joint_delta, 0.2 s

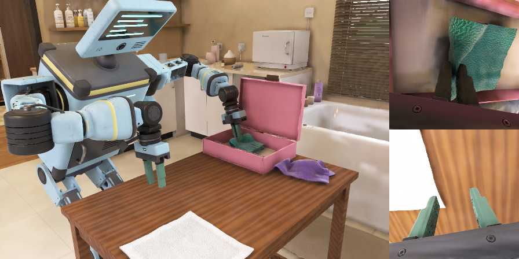R joints 126 34 -95 118 -97 87 4, 463 -117 838, 13 -3 -99, -98 16 -14, 46. L joints 90 103 -77 121 82 -53 102, 388 506 775, 30 -5 -95, 94 -16 30, 8. Torso joints 316. Base. Camera 1095 -743 1287, -58 75 -31, 80 60 -3

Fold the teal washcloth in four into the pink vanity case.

L487498502498511466494497 B500500500
